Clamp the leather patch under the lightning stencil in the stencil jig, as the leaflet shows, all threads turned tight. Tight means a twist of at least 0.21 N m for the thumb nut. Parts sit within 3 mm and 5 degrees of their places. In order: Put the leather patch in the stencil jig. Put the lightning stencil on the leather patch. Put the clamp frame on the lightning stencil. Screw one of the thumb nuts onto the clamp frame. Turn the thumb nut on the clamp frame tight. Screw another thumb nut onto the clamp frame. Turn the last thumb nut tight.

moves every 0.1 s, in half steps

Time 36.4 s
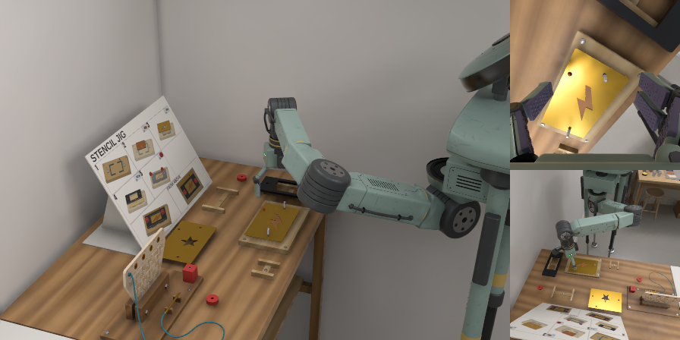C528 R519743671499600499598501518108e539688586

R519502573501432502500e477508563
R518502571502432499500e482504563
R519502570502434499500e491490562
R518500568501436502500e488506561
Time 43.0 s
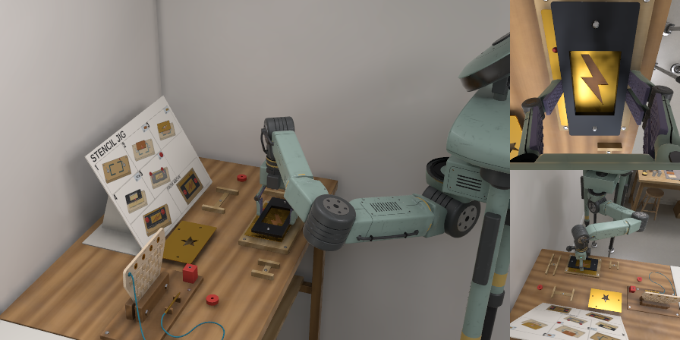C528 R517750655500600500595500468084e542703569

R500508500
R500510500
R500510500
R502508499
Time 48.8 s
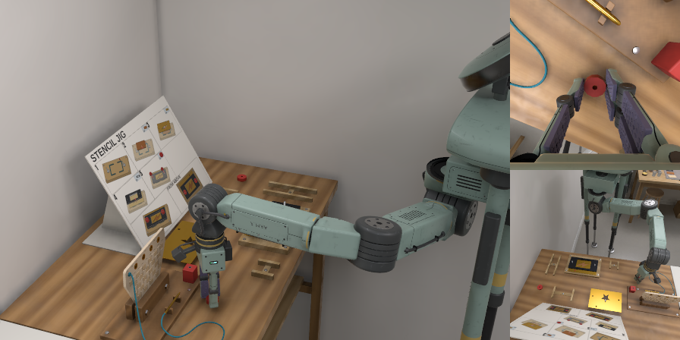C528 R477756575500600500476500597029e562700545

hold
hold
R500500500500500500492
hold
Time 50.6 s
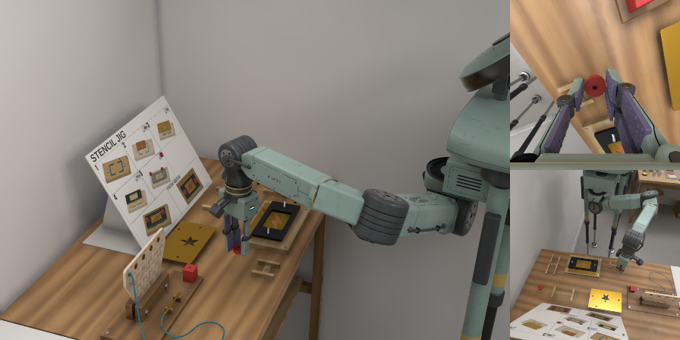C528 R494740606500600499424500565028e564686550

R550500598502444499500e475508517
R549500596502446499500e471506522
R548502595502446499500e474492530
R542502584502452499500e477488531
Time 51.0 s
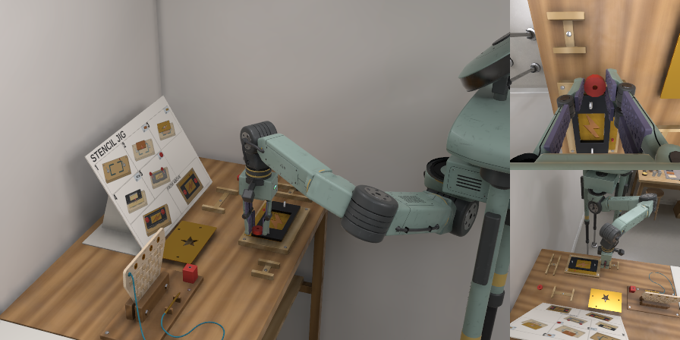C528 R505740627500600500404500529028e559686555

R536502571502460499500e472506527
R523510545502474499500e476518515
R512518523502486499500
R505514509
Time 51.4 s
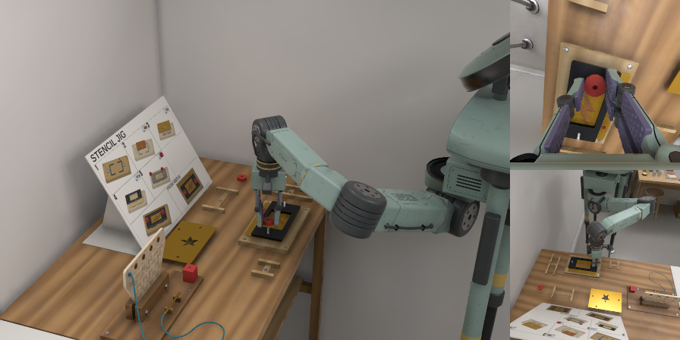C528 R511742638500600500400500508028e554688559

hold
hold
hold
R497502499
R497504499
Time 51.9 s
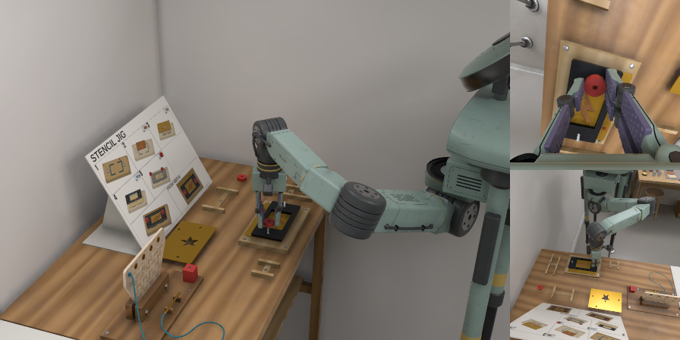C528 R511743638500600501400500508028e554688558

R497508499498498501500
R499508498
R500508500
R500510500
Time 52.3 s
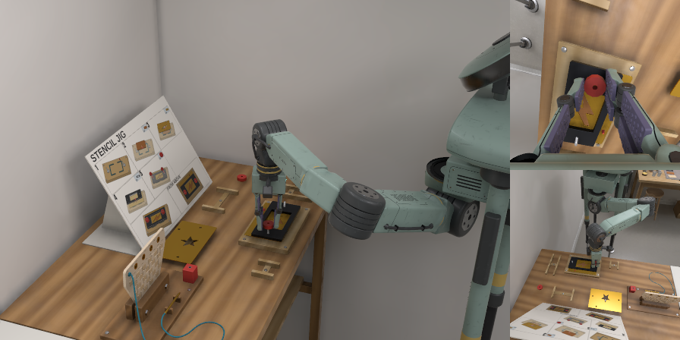C528 R511745638500600500400500507028e554688559

R500510500
R500508500
R500508500
R500510500
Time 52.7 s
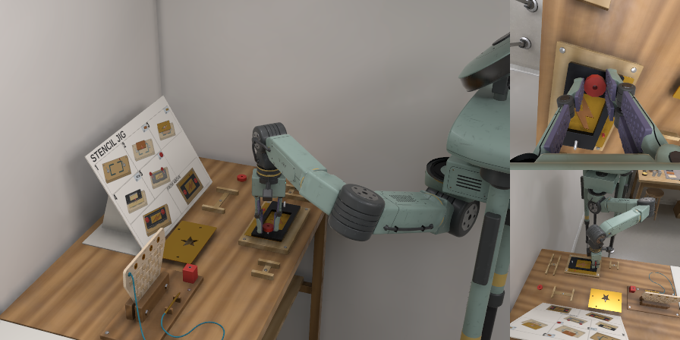C528 R511747638500600500400500507028e554689558

hold
R500500500
hold
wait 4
R498500501500528500500
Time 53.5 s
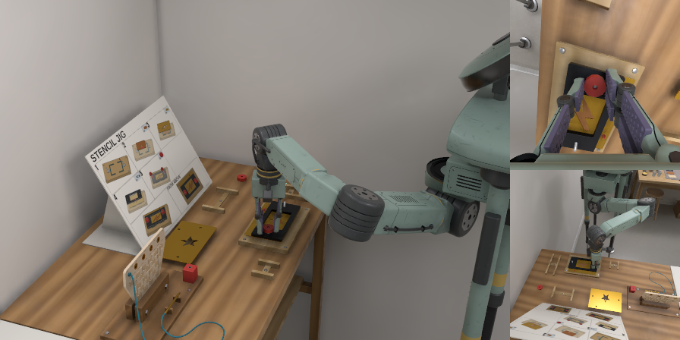C528 R511747638500600500400500507028e554690558

R498500501500556500500
R498500501500580500500
R498500501500596500500
R500500500500604500500
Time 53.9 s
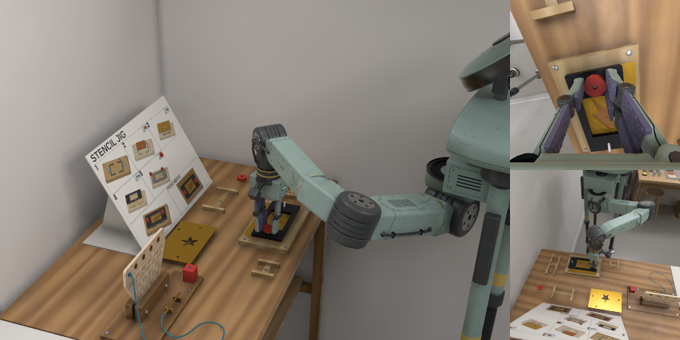C528 R511748638500600500414500551028e552694558

R500500500500606500500
R500500500500604500500e488536500
R500500500500604500500
R500500500500606500500e497508502
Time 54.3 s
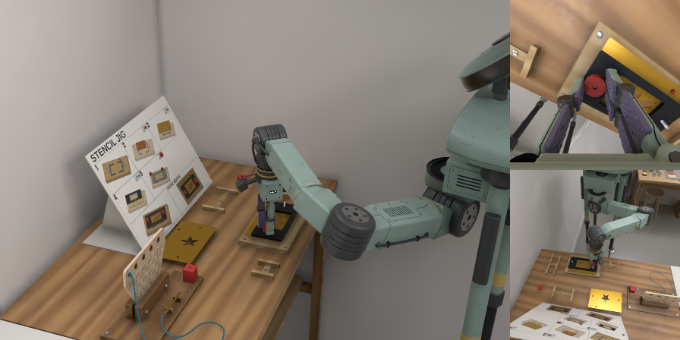C528 R511748638500600500487500599028e550701558

R500500500500604500500e501492502
R500500500500606500500
R500500500500600500500e498504501
R499500498500576500500e506484499
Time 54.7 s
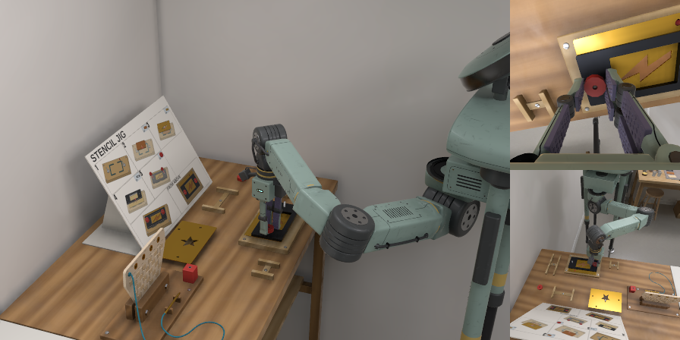C528 R511748638500600500554500584028e550701558

R499500498500546500500
R499500498500536500500
R499500498500536500500
R499500498498534501500
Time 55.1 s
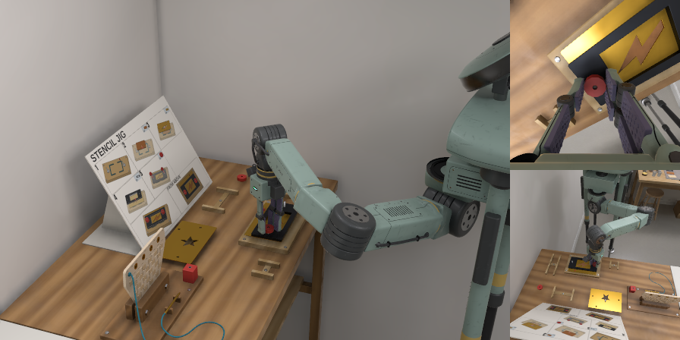C528 R511748638500600500583500555028e550701558

R499500498498538501500
R499500498500564500500e498504501
R499500498500592500500e503490501
R499500498500602500500
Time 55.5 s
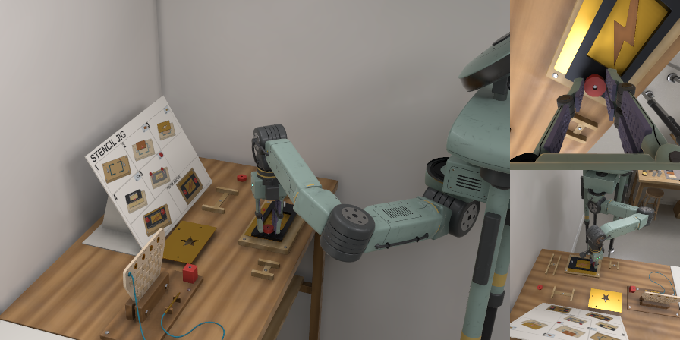C528 R511748638500600500598500520028e550701558

R499500498500604500500
R499500498498604501500e502494499
R499500498498600501500e504484500
R498500497500574500500
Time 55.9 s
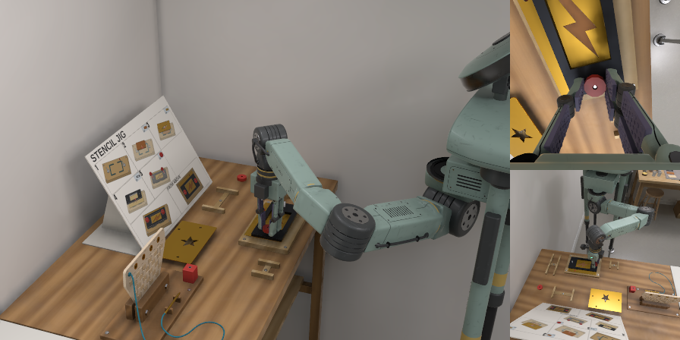C528 R511748638500600500578500437028e550701558

R496500498500548500500
R497500499498536501500
R497500499498534501500
R497500499500534500500
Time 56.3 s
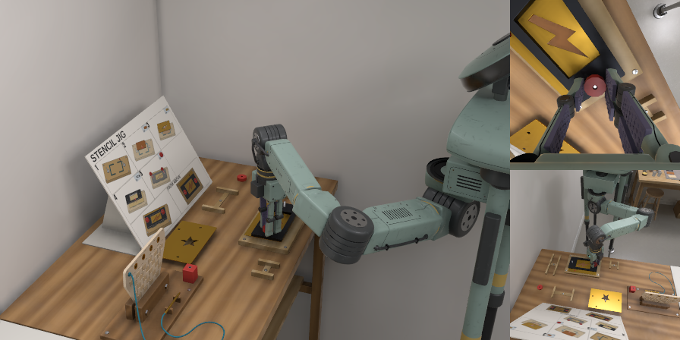C528 R511748638500600500553500415028e549703558

R497500499500538500500e505486497
R497500499499564503500e506478499
R497500499499590503500
R497500499500600500500e502498499
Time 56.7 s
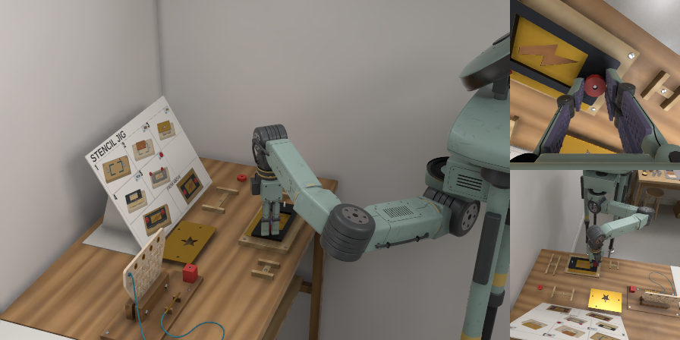C528 R511748638500600500508500400028e550702558

R497500499500604500500e503490501
R497500499501604502500
R497500499501600502500
R497500499500586500500
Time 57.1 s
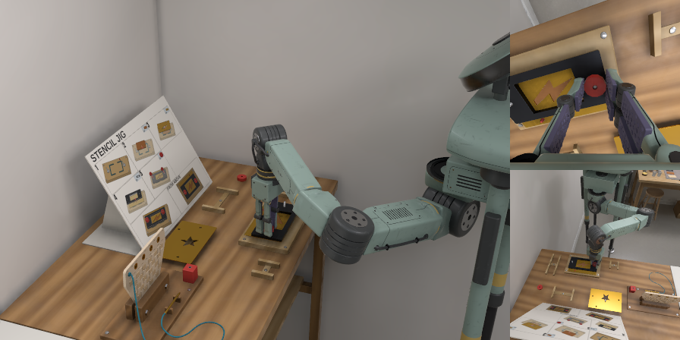C528 R511748638500600500435500424028e549703558

R497500499500562500510
R498500501500512500509
R498500501500460500500
R500500500500422500500
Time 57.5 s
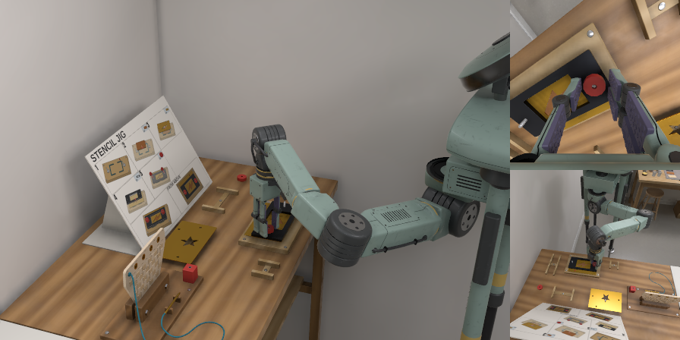C528 R511748638500600500426500432037e549704558

R500500500500402500500
R500500500501396502500e511468498
R500500500500396500500
R500500500500396500500
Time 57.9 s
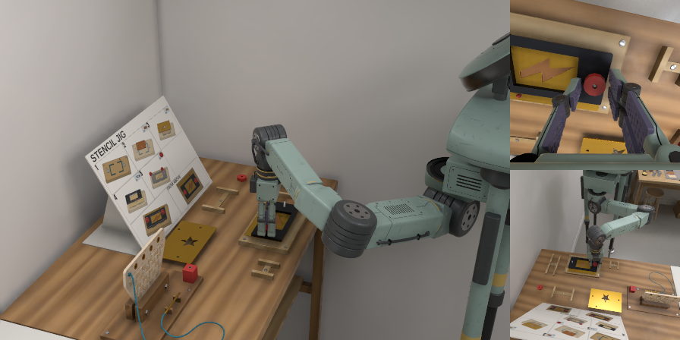C528 R511748638500600500494500400037e551698558

R500500500500394500500
R502500499500394500500
R500500500500396500500
R500500500500394500500
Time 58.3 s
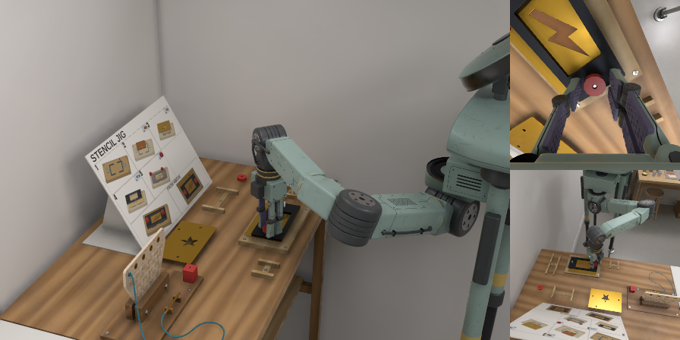C528 R511748638500600500568500426037e553691558

R500500500500394500500e506488499
R500500500501396502500e503496498
R500500500500398500500e500502500
R500498500500394500500e498504501
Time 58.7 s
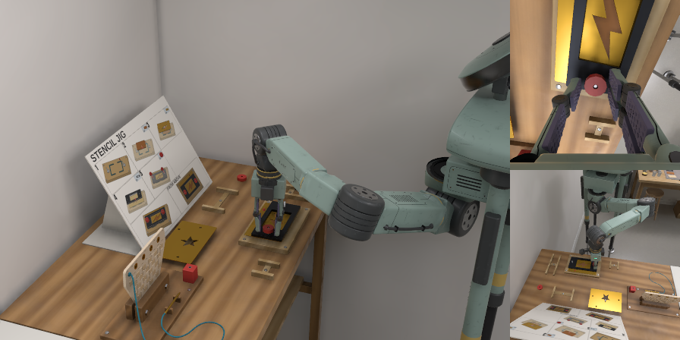C528 R511748638500600500599500487037e554689558

R500500500500394500500e500498500
R500500500500394500500e497504499
R500500500500396500500
R500500500500396500500e501498502
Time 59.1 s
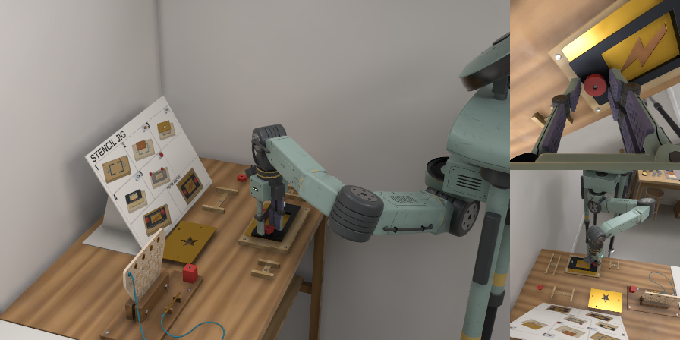C528 R511748638500600500578500563037e554689559

R500500500500394500500e498504501
R500500500500394500500e500500500
R500500500500396500500e498502501
R500500500500396500500e501496502
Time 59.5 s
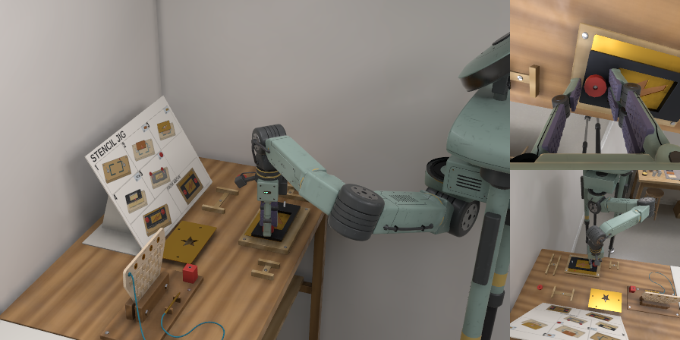C528 R511748638500600500510500600037e554690558

R500500500500394500500e500500500
R500500500500392500500e500502500
R500500500500398500500e501496502
R500500500500414500500e497508499
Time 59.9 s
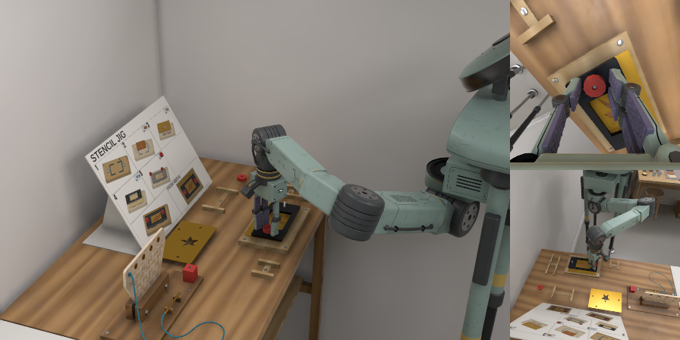C528 R511748638500600500428500569037e554689559

R500500500500432500485e496510498
R500500500500458500500
R500500500500478500500
R500500500500492500500
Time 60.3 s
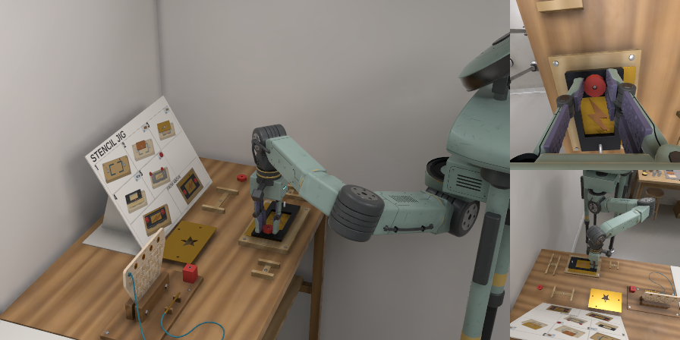C528 R511748638500600500408500540029e554690558

hold
R500500500500500500500
R500500500500500500492
hold
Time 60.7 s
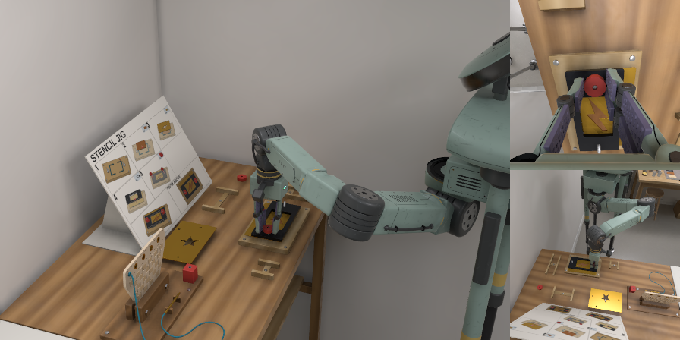C528 R511748638500600500408500539028e554689558

hold
R498500501500526500500
R498500501500556500500
R500500500500582500500
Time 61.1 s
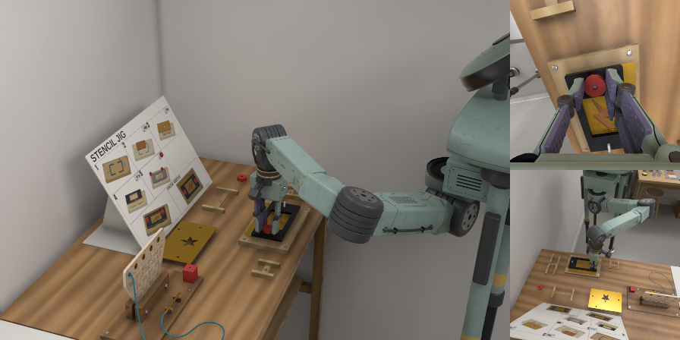C528 R511748638500600500418500557028e553691558

R500500500500598500500
R500500500500606500500
R500500500500604500500e488534500
R500500500500606500500
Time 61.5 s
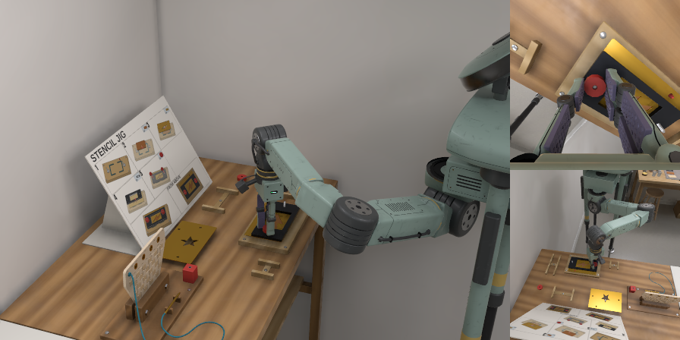C528 R511748638500600500471500596028e551698558

R500500500500606500500
R500500500500608500500e497510499
R500500500500606500500e502496499
R499500498500608500500
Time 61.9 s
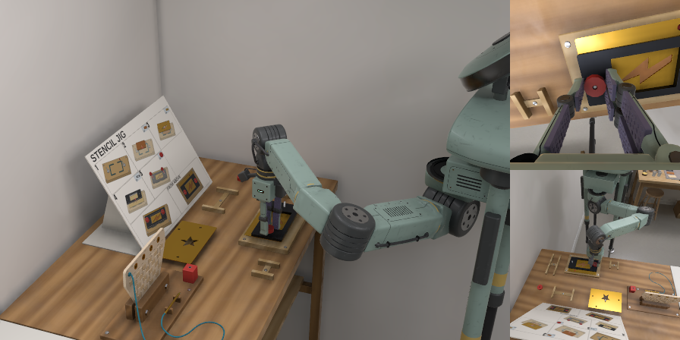C528 R511748638500600500558500581028e550701558

R499500498500604500500e497512499
R499500498500606500500e503490501
R499500498500606500500
R499502498500606500500
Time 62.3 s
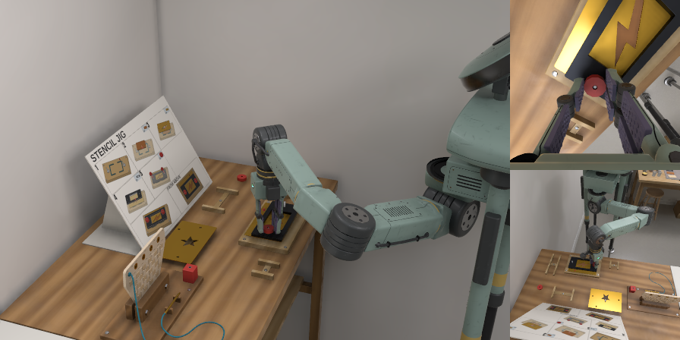C528 R511748638500600500599500515028e550701558

R499502498500608500500e502496499
R499502498500608500500
R499502498498606501500e497508502
R499502498498606501500e503490501
